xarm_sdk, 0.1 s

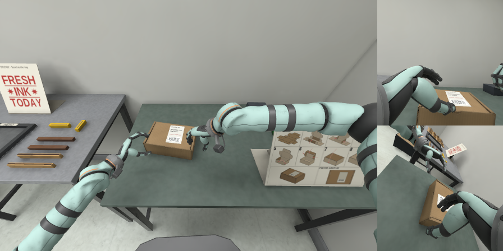R 449 -52 171, 0 0 -100, 57 82 0, 48, tips 12 9 105, 18 70 105, 3 70 105. L 472 147 159, 38 -83 -41, -88 -18 -45, 57, tips 12 -4 104, 18 -74 105, 4 -74 105. Base. Head -2 39. Camera 130 -3 598, 71 -3 -70, -4 -100 0
right.set_servo_cartesian([449.0, -51.9, 170.9, 179.9, 0.0, 145.2])
right.set_gripper_position(509)
right.move_thumb(12.4, 8.9, 104.6)
right.move_index(17.7, 69.6, 105.1)
right.move_middle(3.1, 69.9, 105.0)
left.set_servo_cartesian([472.1, 147.0, 158.8, -132.6, -52.6, -119.1])
left.set_gripper_position(600)
left.move_thumb(12.5, -4.5, 104.4)
left.move_index(17.7, -74.1, 105.0)
left.move_middle(3.8, -73.9, 105.0)
base.move(0.0, 0.0, 0.0)
head.move(-2.4, 39.0)

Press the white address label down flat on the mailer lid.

finish()
